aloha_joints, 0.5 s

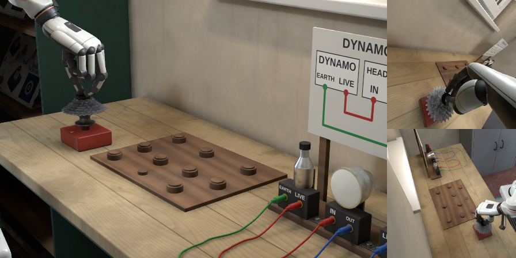R joints -51 3 102 -66 93 73, 472 296 154, 1 1 -100, 76 -65 0, 6, tips 22 55 175, 34 84 178, 9 80 176, -14 57 94, -31 55 85. Torso joints 361. Camera 16 -1311 581, 41 86 -31, 90 -43 -1
[-0.889, 0.056, 1.774, -1.148, 1.629, 1.268, 0.04, 0.022, 0.055, 0.175, 0.034, 0.084, 0.178, 0.009, 0.080, 0.176, -0.014, 0.057, 0.094, -0.031, 0.055, 0.085, 0.361]

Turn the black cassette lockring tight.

[-0.833, 0.395, 1.356, -1.345, 2.429, 1.483, 0.19, 0.020, 0.039, 0.179, 0.034, 0.084, 0.178, 0.010, 0.091, 0.182, -0.014, 0.057, 0.094, -0.030, 0.055, 0.085, 0.361]
